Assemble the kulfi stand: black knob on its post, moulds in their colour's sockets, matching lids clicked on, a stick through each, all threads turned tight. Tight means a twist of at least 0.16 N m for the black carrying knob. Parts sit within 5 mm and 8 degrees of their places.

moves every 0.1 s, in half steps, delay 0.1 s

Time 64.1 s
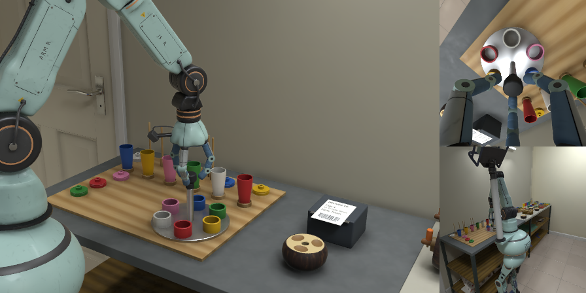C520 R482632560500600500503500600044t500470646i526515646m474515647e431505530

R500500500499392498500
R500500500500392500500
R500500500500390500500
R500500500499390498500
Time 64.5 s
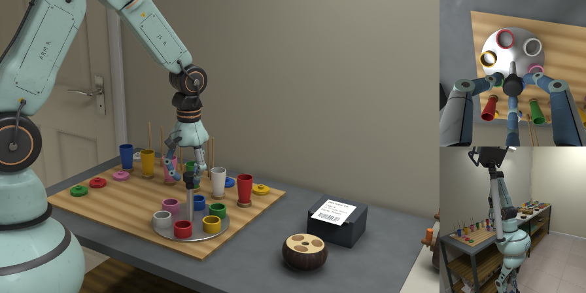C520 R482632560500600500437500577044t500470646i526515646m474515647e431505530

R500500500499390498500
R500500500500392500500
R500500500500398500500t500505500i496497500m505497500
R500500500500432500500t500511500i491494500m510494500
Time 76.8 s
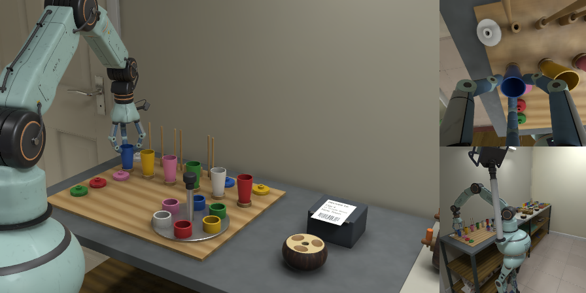C520 R427645646500600500532500405039t500473646i524514646m476513646e412530577

R502454499
R506428491500502500500
R514414481500504500500
R529414464500506500500
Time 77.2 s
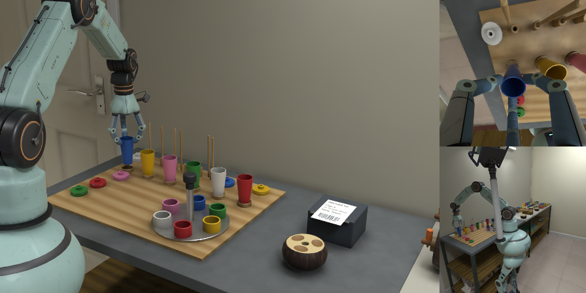C520 R428634645500600500531500405039t500473646i524514646m476513646e411523571

R544426450
R555446438498504501500
R562466430497506499500
R566484425
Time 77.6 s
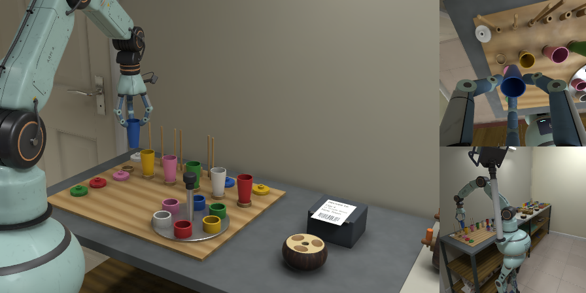C520 R438619634500600500527501404039t500473646i524514646m476513646e414513559

R567496424500504500500
R569504422500506500500
R569508422499506498500
R567510424499504498500
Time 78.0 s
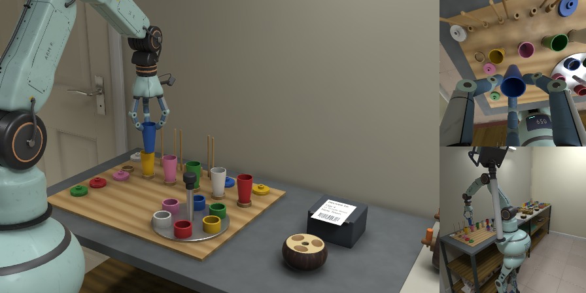C520 R453619616500600501523501403039t500473646i524514646m476513646e419508549

R567510424499504498500
R567510424497504499500
R567514424497504499500m514494495
R567518424500506500500
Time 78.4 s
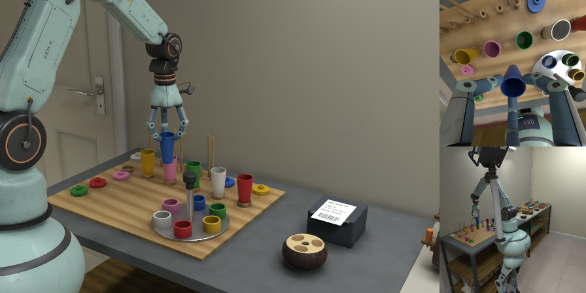C520 R467621599500600500520500402039t500473646i524514646m476513646e424507543

R567520426
R563528428499504498500
R558536434499504498500
R541540452499504498500
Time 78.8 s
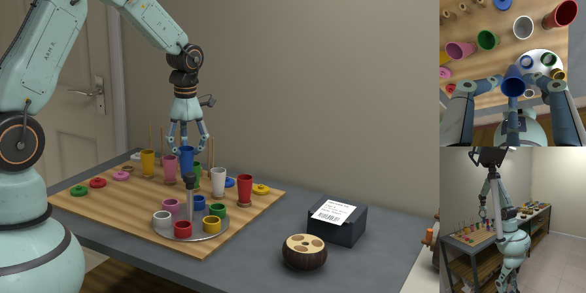C520 R481626583499600501517501401039t500473646i525513646m477514646e431508539

R522536474499504498500
R508522490
hold
hold
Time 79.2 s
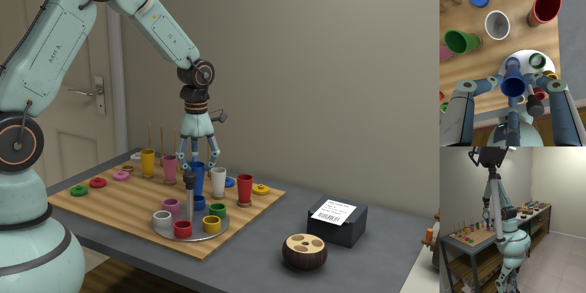C520 R486633578500600500515500401039t500473646i525513646m477514646e435510539

hold
R499520503
R499538503
R499542503
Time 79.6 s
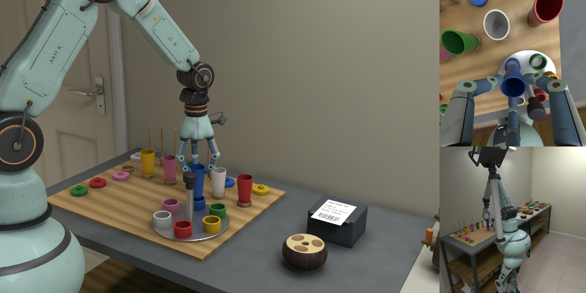C520 R485637578500600500515500401039t500473646i525513646m477514646e436512541

R500534500
R499526498
R500518500t500507498i490495496m510495496
R500510500t500502499i497498499m503498499
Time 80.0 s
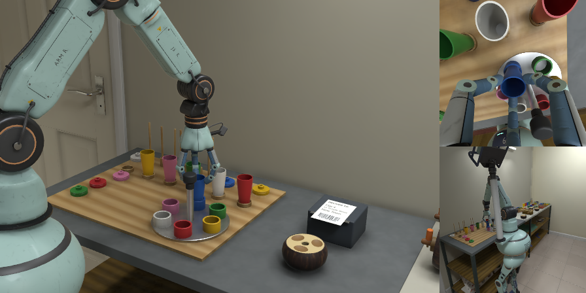C520 R485643578500600500515500401039t500473646i525514646m477514646e439514543

Rt500499500i501500500m499501500
Rt500497500i502501500m497502500
Rt500495500i504503500m496502500
Rt500493500i506504500m494503500
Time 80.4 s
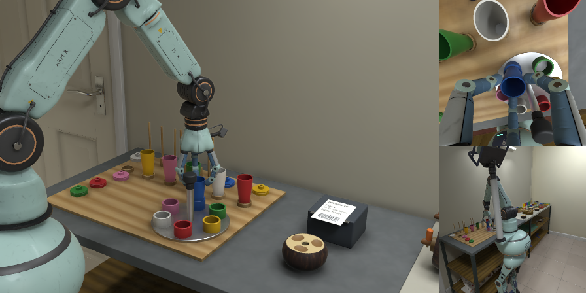C520 R485643578500600500515500401045t500470646i527515646m474516646e439514543

Ri504503500
hold
hold
hold
R498480501
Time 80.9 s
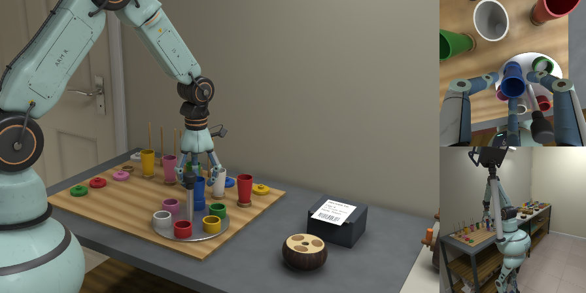C520 R485643578500600500515500401056t500464646i531518646m469518646e439514543

R494458506500498500500
R476456530500496500500
R457464559500494500500
R444478576498494501500
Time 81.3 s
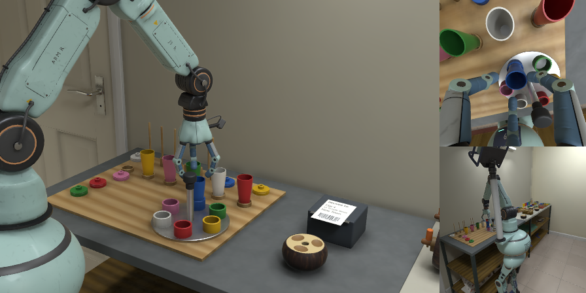C520 R482636582500600500517500401056t500464646i531518646m469518646e433511543

R440490581498494501500
R440498581500492500500
R442500580501492502500
R440504581501494502500
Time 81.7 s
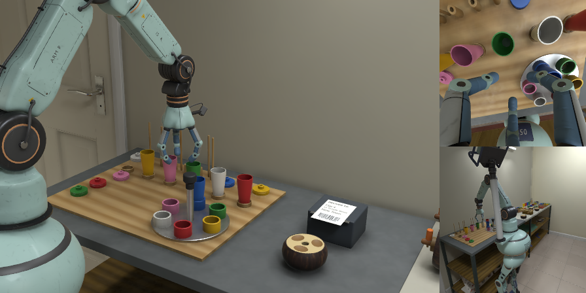C520 R471633598501600499522499402056t500464646i531518646m469518646e429512548

R440506581501494502500
R441504583503492501500
R442506580503492501500
R441508578500494500500
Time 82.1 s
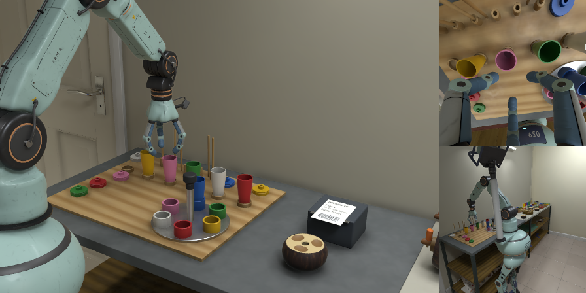C520 R458634616500600500527500404056t500464646i531518646m469518646e424516557

R444510576500494500500
R457510559501494502500
R473512539
R487508518
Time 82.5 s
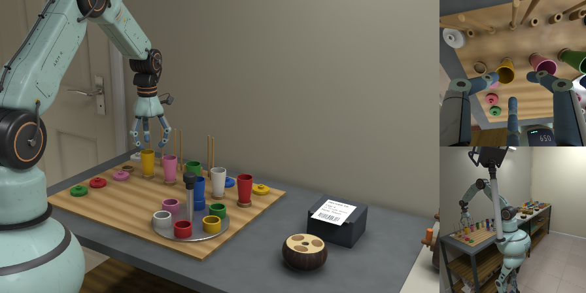C520 R447636632500600499531499405056t500464646i531518646m469518646e420522567

hold
R500498500
hold
R500502500
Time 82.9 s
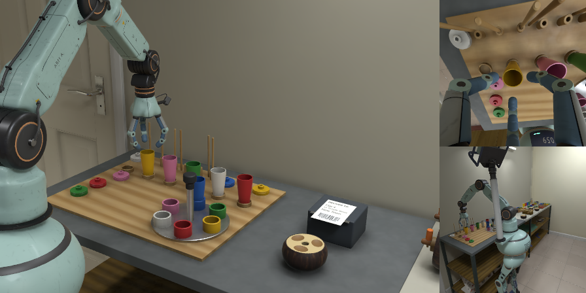C520 R445637634500600500532500405056t500464646i531518646m469518646e420523568

R500516500
R501528502500498500500
R503530501
R502526499t500504500i495498500m505497500
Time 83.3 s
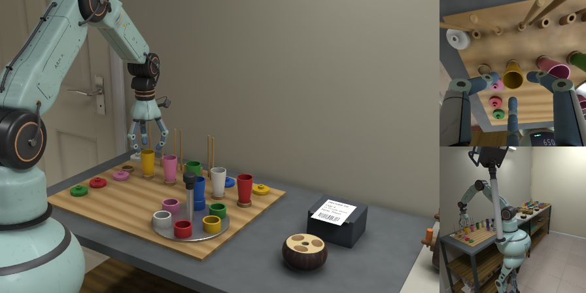C520 R445641634500600500532500405056t500464646i531518646m469518646e421525570

R500522500t500510500i490495500m510494500
R500516500t500510500i490495500m510494500
R500508500t500504501i497498500m503498500
Rt500502499i496497498m505497498
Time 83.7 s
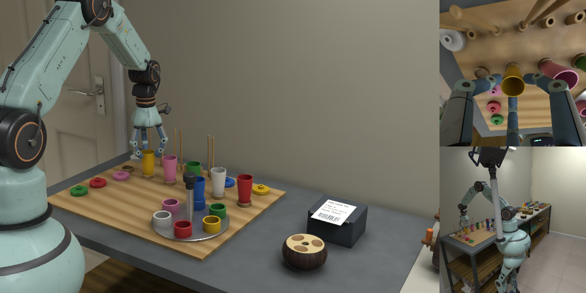C520 R445645634500600500533500405041t500472646i524515647m476514647e421527571

Rt500506497i491494496m511494495
Rt500509496i487493494m514493494
R500502500m513493495
Rm512494495
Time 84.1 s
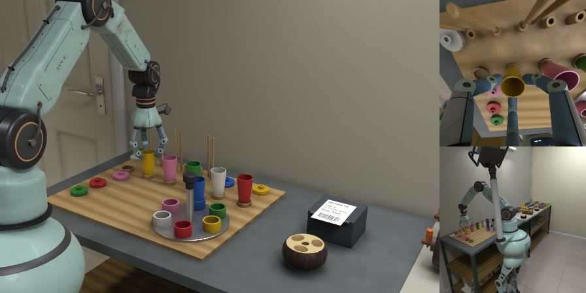C520 R445645634500600500533500405039t500472646i524514646m477513646e421527571

R500496500
R500476500i489493496
R501452497500502500500
R507426486
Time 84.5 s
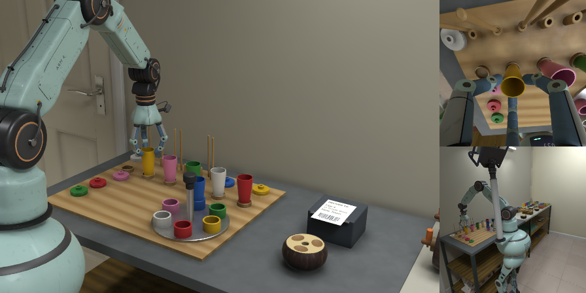C520 R445642634500600500532500405039t500472646i524514646m477513646e421526570

R517408470500504500500
R527410454500504500500
R535420440500504500500
R542438428500504500500
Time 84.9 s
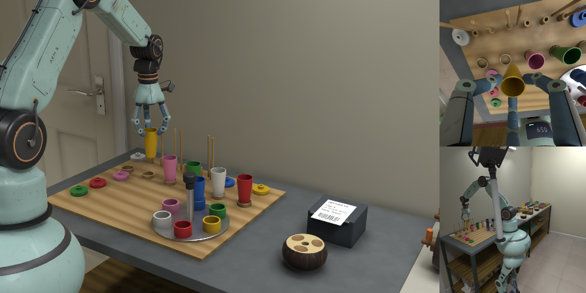C520 R450623627500600500530500405039t500472646i524513646m477513646e419515560

R548448419i487494495
R550458415497504499500
R553466412497504499500
R553472412497504499500
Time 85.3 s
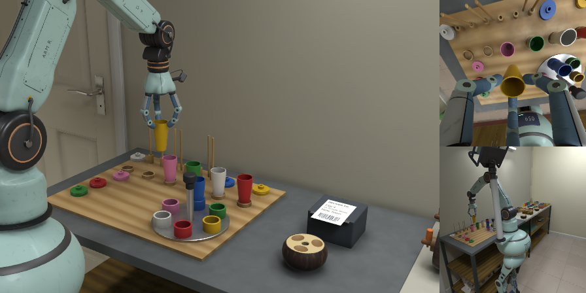C520 R460612609500600500527500404039t500472646i524514646m477513646e419506546

R554474411500504500500
R554476411500504500500
R553476409497504499500
R553474409497504499500
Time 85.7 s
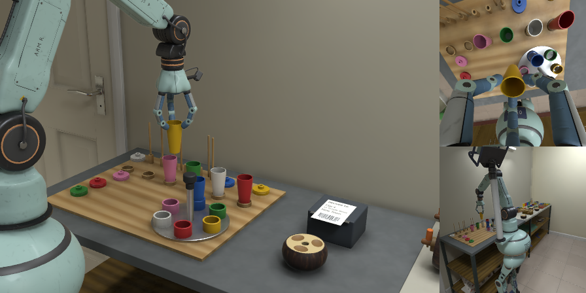C520 R472607589500600501524501403039t500472646i524514646m477513646e419501534

R553476412499504498500
R556482409499504498500
R555492408497504499500
R553510412497504499500
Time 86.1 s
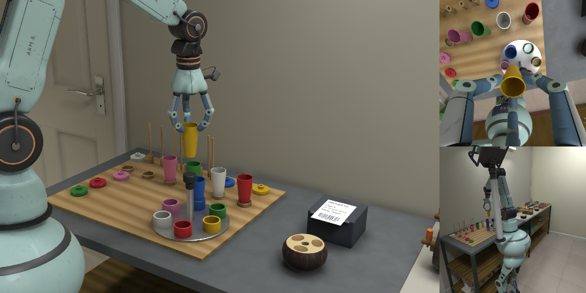C520 R485602566500600501521501402039t500472646i524514646m477513646e419498524

R551532417499504498500
R545560429499504498500
R535580444497504499500
R524594463497504499500
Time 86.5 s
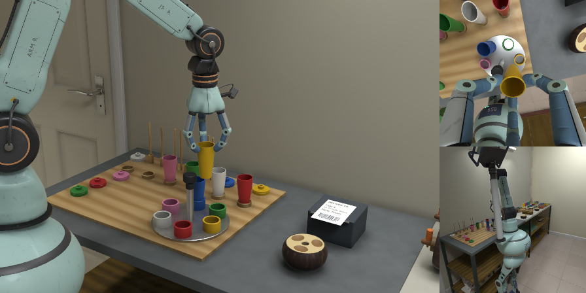C520 R494614550500600500518500402039t500472646i524514646m477513646e427501523

R515598479499504498500
R506580491
R502558496500502500500
R500530500
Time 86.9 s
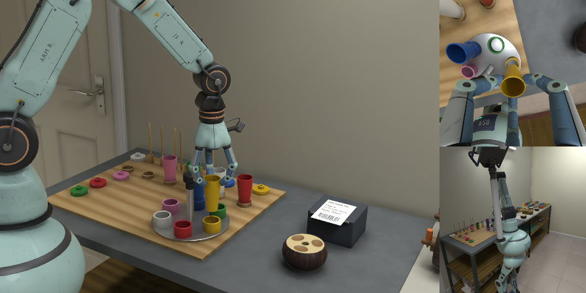C520 R496631547499600500516500401039t500472646i524514646m477513646e438507526

hold
hold
hold
R500518500
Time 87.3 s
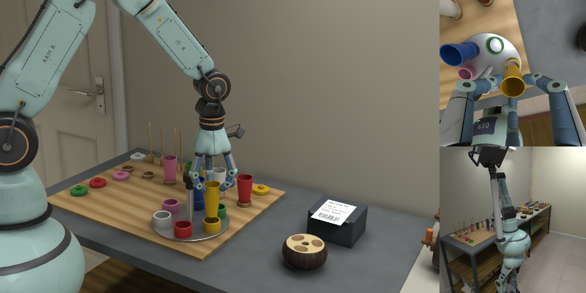C520 R496633547500600500515500401039t500472646i524514646m477513646e438507526

R500538500
R499542503
R501536502
R500526500
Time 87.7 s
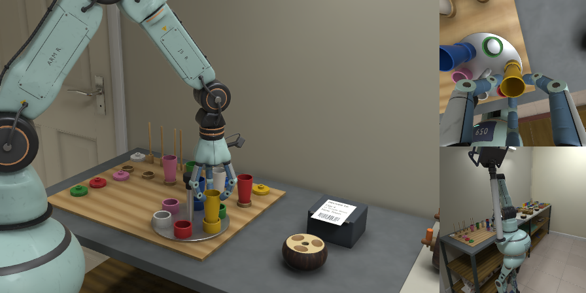C520 R496641547499600500515500401039t500472646i524514646m477513646e443511528

R499518498t500507498i491495497m508495497
R499510498t500502499i497498499m503498499
R500504500t500499500i501501500m499501500
Rt500497500i503502500m498502500
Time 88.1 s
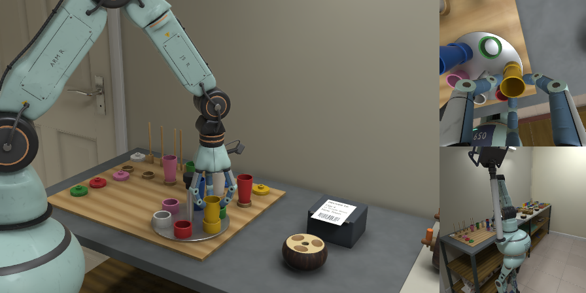C520 R496643547500600500515500401040t500472646i524514646m476513646e444512529

Rt500495500i504502500m496503500
Rt500493500i506503500m494504500
Rt500496500i504502500
hold
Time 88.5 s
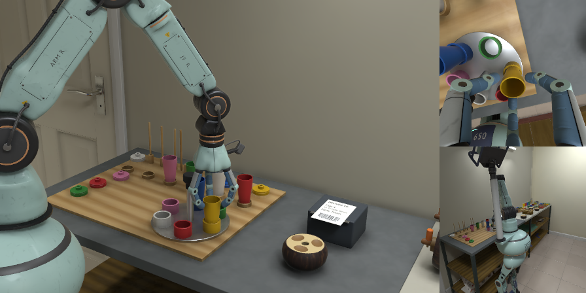C520 R496643547500600500515500401052t500465646i529517646m471517646e444512529

hold
Rt500499501
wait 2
R498474501
R498446504
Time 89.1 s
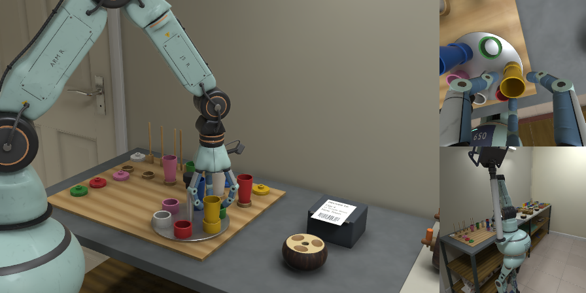C520 R496643547499600500515500401056t500464647i531517646m469518646e444512529

R490422518500496500500
R482414535500494500500
R472430563500494500500
R461456587500494500500
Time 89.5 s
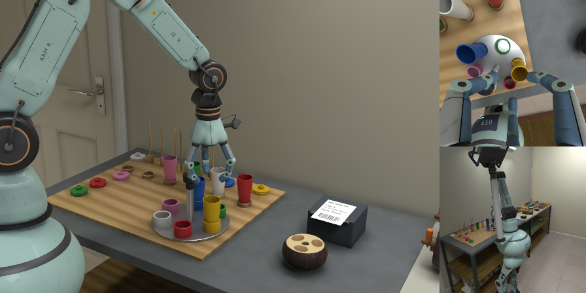C520 R492625555500600500519500402056t500464647i531517646m469518646e432504527

R457484599500494500500
R458502601501494502500
R456516602501494502500
R455522600501494502500
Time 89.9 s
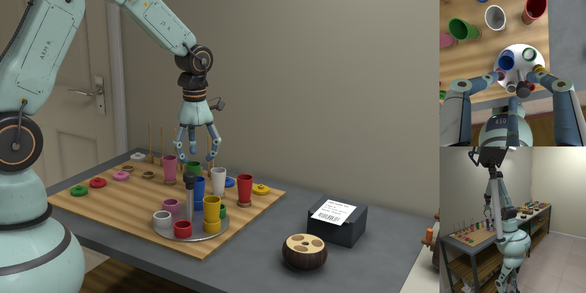C520 R483624577500600500523499403056t500464647i531517646m469518646e429506536

R455526600501494502500
R456526602503494501500
R455526600502494499500
R455526600500494500500
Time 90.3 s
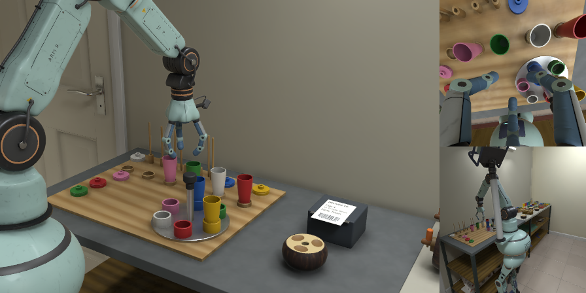C520 R474629597500600500527500404056t500464647i531517646m469518646e429510545

R457528599501494502500
R461530594503494501500
R468528573
R478522547503498501500
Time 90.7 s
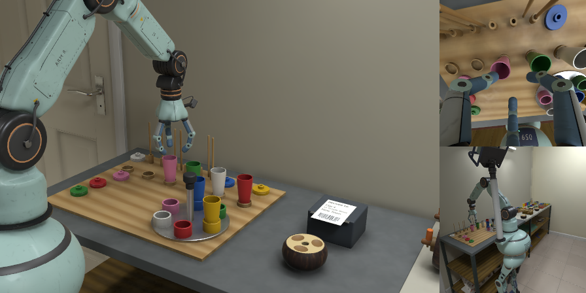C520 R465636619500600499531499405056t500464647i531517646m469518646e428519560

R489512524
hold
hold
hold
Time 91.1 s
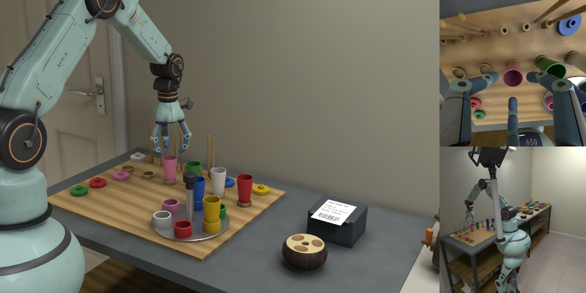C520 R463637622500600500532500405056t500464647i531517646m469518646e428521562

hold
R501514502
R501528502
R501532502
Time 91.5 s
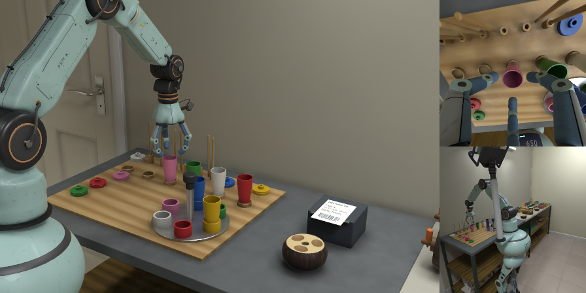C520 R463639622500600500532500405056t500464647i531517646m469518646e428522562

R500528500t500506500i496498501m504497501
R500520500t500512500i490495501m510494501
R500514500t500513500i490494500m510494500
R500508500t500503499i497498499m503498499
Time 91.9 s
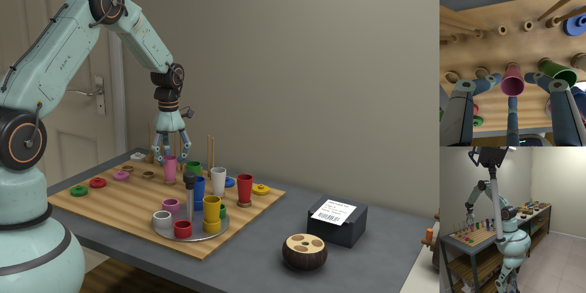C520 R463645622500600500532500405042t500472647i525515647m474515647e430525565

Rt500505498i493496497m508495497
Rt500509496i487493494m513492494
Rt500511496i486492494m514492494
hold
hold
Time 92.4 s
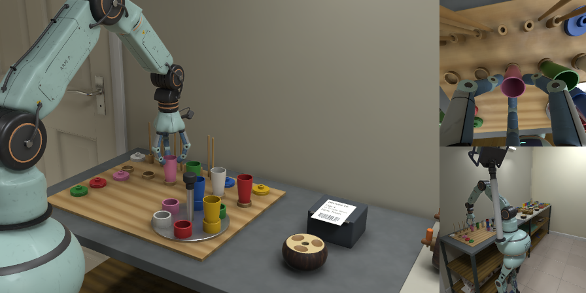C520 R463645622500600500532500405039t500474646i524514646m476514646e430525565

R500482493
R503464482500498500500
R505460449
R508468419
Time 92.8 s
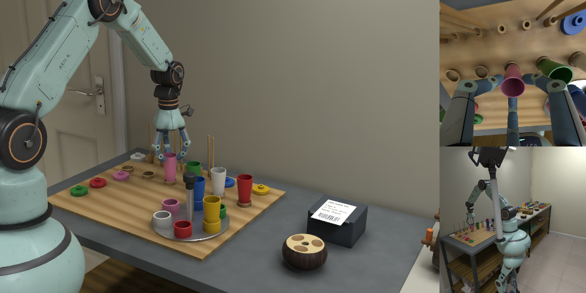C520 R464640619500600501533501406039t500474646i524513646m476514646e428520560

R510474404499498498500
R511480398
R511482398498498501500
R511484398498498501500
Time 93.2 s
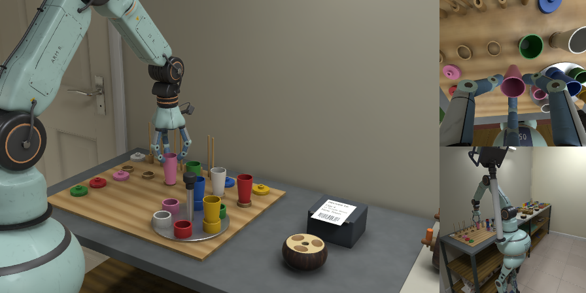C520 R466635598501600501534501406039t500474646i524513646m476514646e427510547

R509486399
R508490405497498499500
R506496425
R505502449
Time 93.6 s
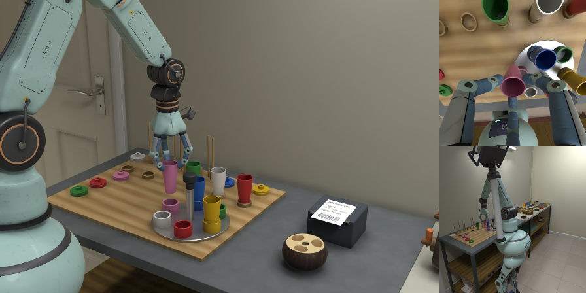C520 R467632577500600501535500406039t500474646i524513646m476514646e424504536

R503504475i486494495m513491494
hold
R500500500
hold
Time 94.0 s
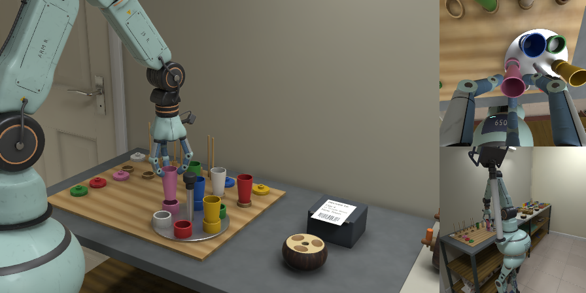C520 R468633572500600500535500406039t500474646i523514646m475513646e424503535

R501502502
R501518502
R499534503
R499538503
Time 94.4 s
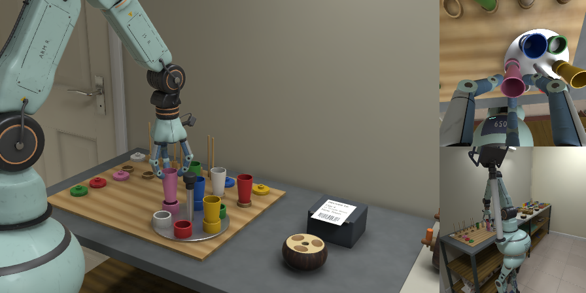C520 R468636572500600500535500406039t500474646i523514646m475513646e426505537

R501534502
R500526500t500511496i488493495m515493494
R500518500t500508497i491495497m511495496
R500510500t500503499i497498499m504498499
